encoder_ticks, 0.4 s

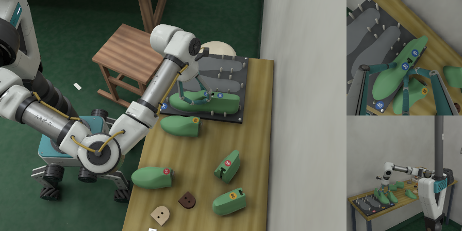R joints 78 31 -66 96 -125 97 -34, 641 -71 70, 34 -5 -94, 0 -100 5, 24, tips 0 -31 198, -1 11 194, -8 11 195. Torso joints 250. Base. Camera 650 -704 1025, -10 51 -86, 100 5 -8
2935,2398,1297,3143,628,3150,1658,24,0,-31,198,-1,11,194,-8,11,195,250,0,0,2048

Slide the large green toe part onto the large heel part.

2938,2400,1298,3145,632,3152,1658,16,0,-30,198,12,13,197,-19,11,197,250,0,0,2048
